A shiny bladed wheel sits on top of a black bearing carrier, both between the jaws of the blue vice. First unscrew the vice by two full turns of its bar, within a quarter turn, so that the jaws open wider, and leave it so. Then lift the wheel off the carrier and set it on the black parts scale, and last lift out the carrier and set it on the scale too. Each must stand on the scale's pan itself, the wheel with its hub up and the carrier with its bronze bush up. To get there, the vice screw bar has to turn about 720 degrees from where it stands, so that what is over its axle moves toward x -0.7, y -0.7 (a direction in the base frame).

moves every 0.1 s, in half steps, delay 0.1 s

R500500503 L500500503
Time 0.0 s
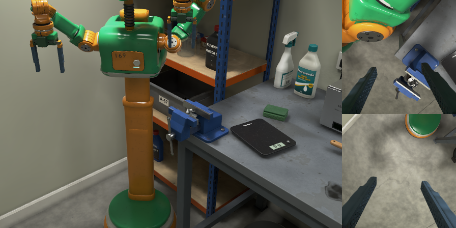C530 R389652584499600500600501494080e376609631 L510641622500600500600500494080e533604661

R500502503 L500504503
R500510503e500512500 L500512503e500510500
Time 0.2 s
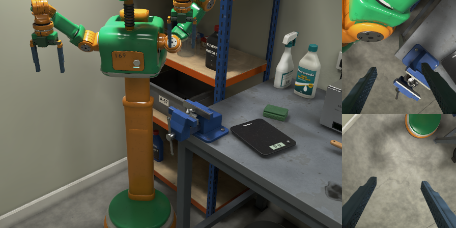C530 R389652584499600500600501494080e376609631 L510641622500600500600500494080e533604661

R500522503e500524500 L500522503e498522499
R500534503e503534500 L500532503e498534499
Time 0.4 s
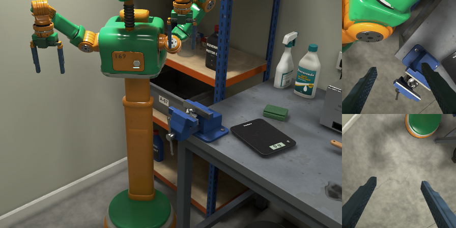C530 R389653584499600500600501494080e376610631 L510643622500600500600500494080e533605661

R500542503e500542500 L502542501e500542500
R500550503e497546500 L502552501e503546500
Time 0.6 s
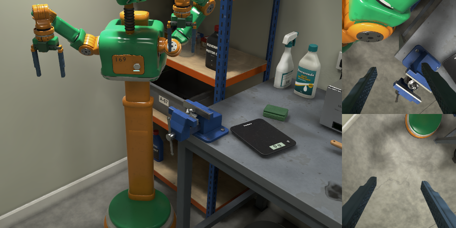C530 R389657585499600500600501494080e376613631 L510647622500600500600500494080e533608661

R500552503e494546500 L500554503e504546501
R500548503e497544500 L499546504e503544500
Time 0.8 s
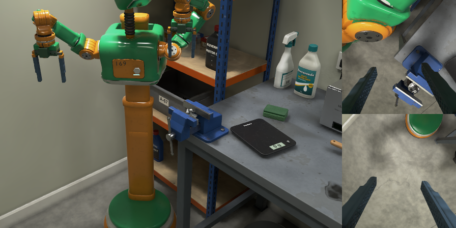C530 R389664585499600500600501494080e375620631 L510654622500600500600500494080e534616661

R500542503e500542500 L500542503e500542500
R500542503e501542498 L500542503e500542500
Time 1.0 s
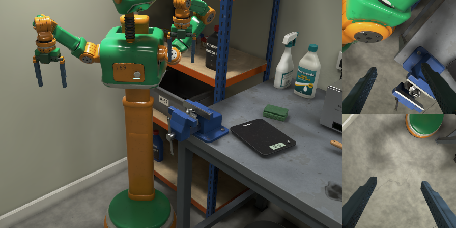C530 R389668585499600500600501494080e375623631 L510657622500600500600500494080e534618661

R502540501e501542498 L500540503e498542499
R502540501e501542498 L499540502e498542499
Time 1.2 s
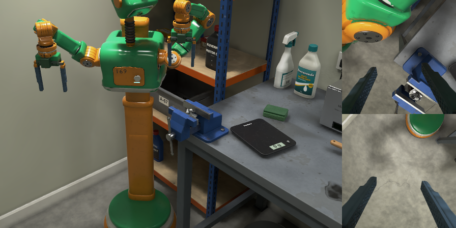C530 R389673585499600500600501494080e375627631 L510662622500600500600500494080e534622661

R499542502e500542500 L499542502e500542500
R499540502e500542500 L500542503e500542500
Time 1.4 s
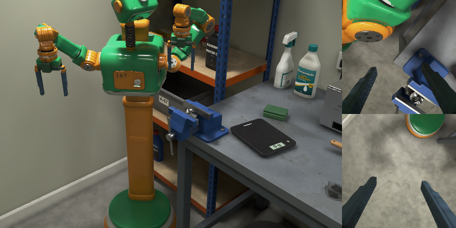C530 R389677584499600500600501494080e375632631 L510666622500600500600500494080e534627661

R500540503e500542500 L500542503e500542500
R500542503e500542500 L500542503e500542500
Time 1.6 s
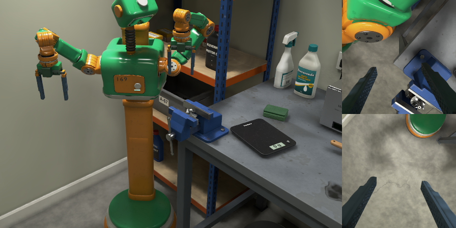C530 R389681584499600500600501494080e375636631 L510671622500600500600500494080e534631661

R500542503e500542500 L500542503e500542500
R500540503e500542500 L502540501e500542500
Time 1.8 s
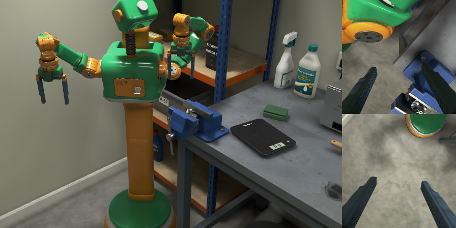C530 R389686584499600500600501494080e375641631 L510675622500600500600500494080e534636661

R502540501e500542500 L502540501e500542500
R502540501e501542498 L500540503e500542500
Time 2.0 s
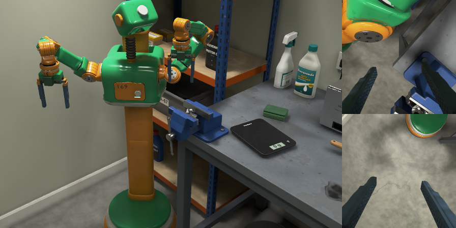C530 R389690585499600500600501494080e375645631 L510680622500600500600500494080e534640661

R500542503e500542500 L500542503e500542500
R500542503e500542500 L500542503e500542500
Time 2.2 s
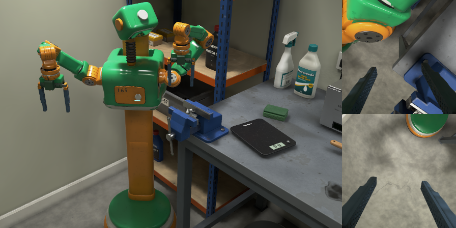C530 R389694584499600500600501494080e375650631 L510684622500600500600500494080e534645661

R499536502e503540500 L499536502e497540500
R499526502e507534498 L499526502e494534498
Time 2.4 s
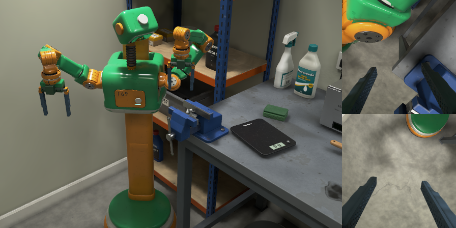C530 R389699585499600500600501494080e375654631 L510688622500600500600500494080e534649661

R500516503e504522498 L502516501e496522499
hold
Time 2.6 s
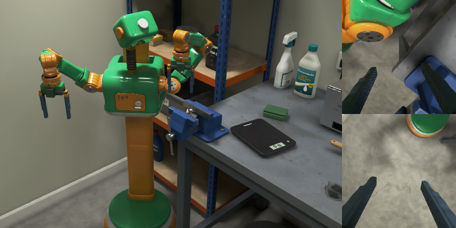C530 R389701584499600500600501494080e376658631 L510691622500600500600500494080e533653661

L500502503
hold
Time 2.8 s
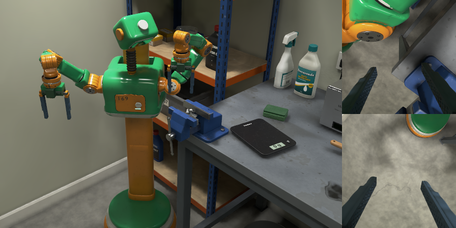C530 R389702585499600500600501494080e376659631 L510691622500600500600500494080e533654661

hold
R500500500
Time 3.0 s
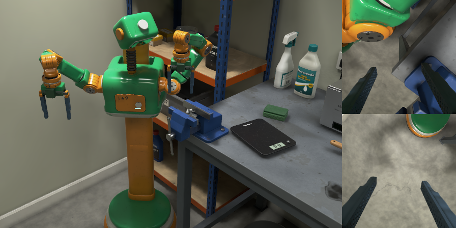C530 R389702585499600500600501494080e376659631 L510691622500600500600500494080e533654661

R521500494496510499460
R562498479488534495460e509500486
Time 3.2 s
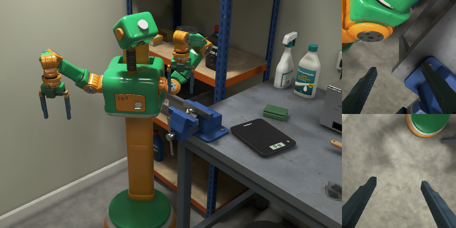C530 R389702584499600500600501493080e376659631 L510691622500600500600500494080e533654661

R596496466482554487460e515498482
R609498461481562479460
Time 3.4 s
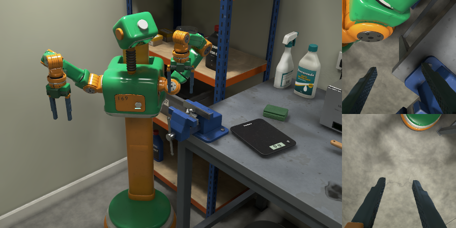C530 R397701581501600495598498478037e377659630 L510691622501600500600499494080e533654661

R607498462483564470470e518496484
R602496466488564464500e513500485
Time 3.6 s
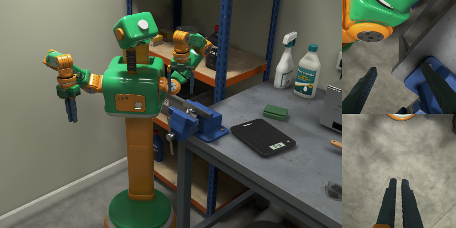C530 R408701577506599487590489457000e380658628 L510691622501600500600500494080e533654661

R597494469493562458500e513498487
R593494471500560453500
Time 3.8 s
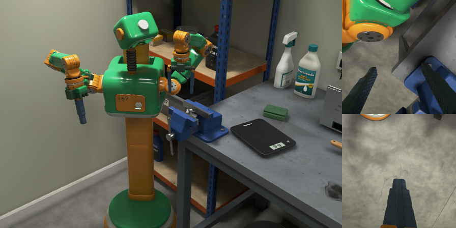C530 R419701573515597481575477438000e381657626 L510691622500600500600500494080e533654661

R586494473507558451500
R584494474513556451500
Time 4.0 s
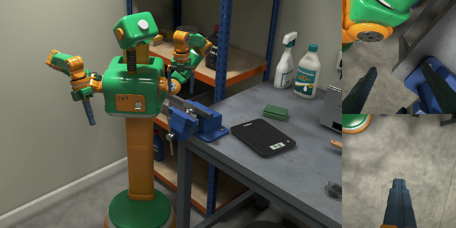C530 R428701570526594478556467424000e383657625 L510691622500600500600500494080e533654661

R580494476518554450500
R576494478524552450500
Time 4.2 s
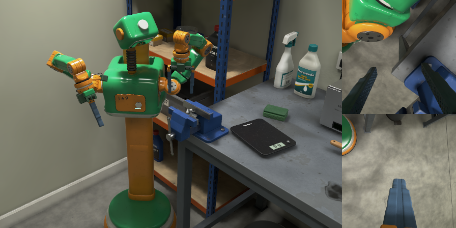C530 R437700568537590477533464413000e385657623 L510691622500600500600500494080e533654661

R572494479527550449500
R569494480531548450500e510510482
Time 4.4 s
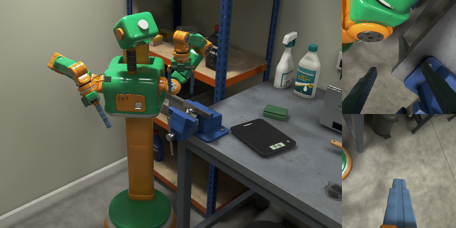C530 R445700565548585477510469406000e386658620 L510691622500600500600500494080e533654661

R568492481537544450500e512512479
R565492482540542452500
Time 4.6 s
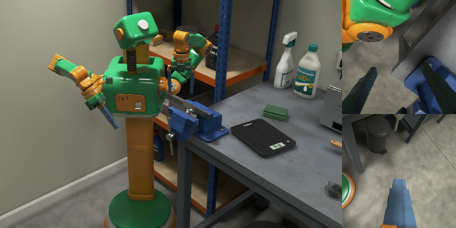C530 R452699563558578478489481402000e387659618 L510691622500600500600500494080e533654661

R564492483543540452500
R563492485545538452500
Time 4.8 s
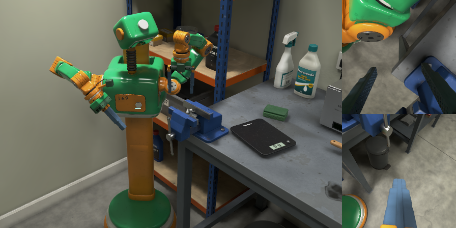C530 R459699561567571480473498404000e389661616 L510691622500600500600500494080e533654661

R560492485549534455500
R555492484550530456500
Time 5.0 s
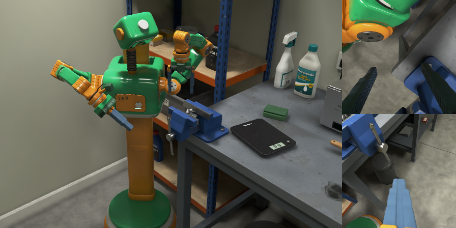C530 R466698560576562482462520410000e390663613 L510691622500600500600500494080e533654661

R555492484553528456500
R555490484556528458500
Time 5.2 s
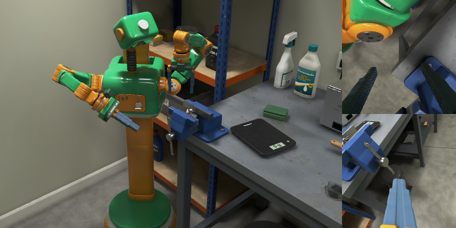C530 R472697558583553485458543420000e392666610 L510691622500600500600500494080e533654661

R554490485557524459500
R553492487559520458500
